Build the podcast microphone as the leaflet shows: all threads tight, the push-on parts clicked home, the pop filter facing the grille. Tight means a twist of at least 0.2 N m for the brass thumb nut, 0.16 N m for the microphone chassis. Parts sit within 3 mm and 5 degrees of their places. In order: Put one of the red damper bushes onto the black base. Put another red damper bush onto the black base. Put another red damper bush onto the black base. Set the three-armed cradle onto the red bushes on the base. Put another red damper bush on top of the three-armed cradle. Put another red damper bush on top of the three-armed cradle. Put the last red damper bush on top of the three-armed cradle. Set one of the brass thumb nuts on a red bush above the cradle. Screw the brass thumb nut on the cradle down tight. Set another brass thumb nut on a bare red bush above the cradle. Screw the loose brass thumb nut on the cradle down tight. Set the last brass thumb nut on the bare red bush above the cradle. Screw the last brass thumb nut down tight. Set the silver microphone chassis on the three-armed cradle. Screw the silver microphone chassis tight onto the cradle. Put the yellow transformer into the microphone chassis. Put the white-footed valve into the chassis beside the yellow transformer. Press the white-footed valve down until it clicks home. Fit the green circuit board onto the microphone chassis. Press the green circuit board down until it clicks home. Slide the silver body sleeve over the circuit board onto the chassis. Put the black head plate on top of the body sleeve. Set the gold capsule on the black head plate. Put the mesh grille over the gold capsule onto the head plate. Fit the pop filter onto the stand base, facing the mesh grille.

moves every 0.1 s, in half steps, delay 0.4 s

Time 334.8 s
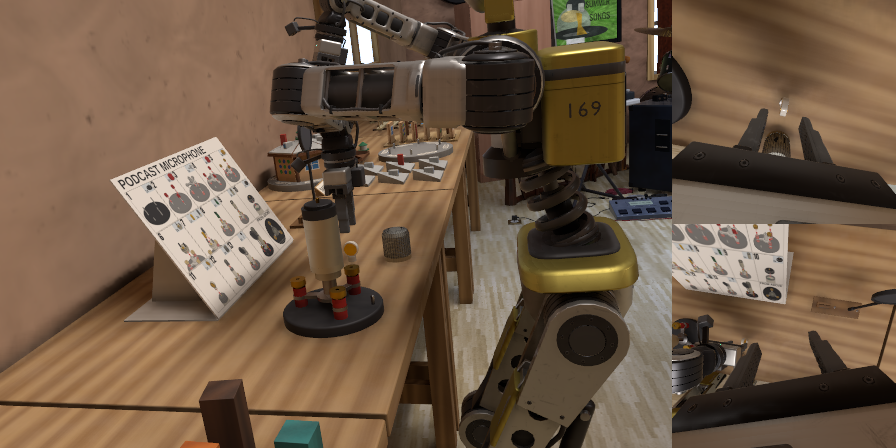C517 R486530603468595496488500599066e563512627 L495593556500600499524501597044e485518487

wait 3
L498498499
hold
L500500500
hold
L500512500
L502530499501500498500
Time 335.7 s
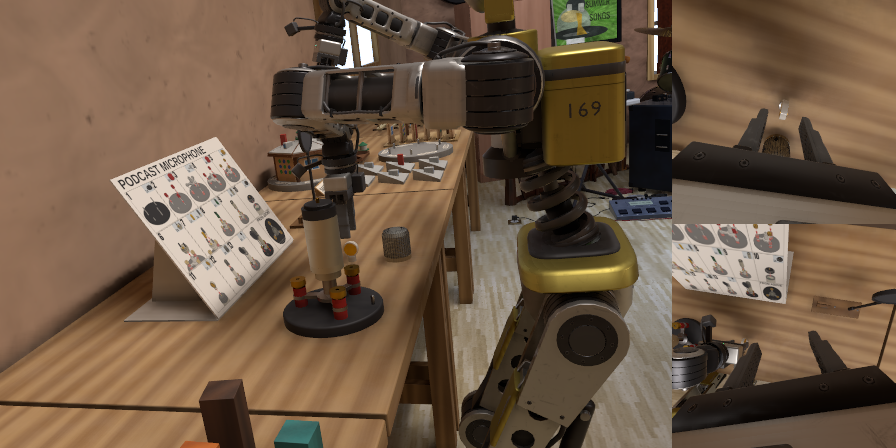C517 R486531603468595496488500599066e563512627 L494595555499600500524501597044e485519487

L502544499
L502546501
L502536501
L500522500
L500510500
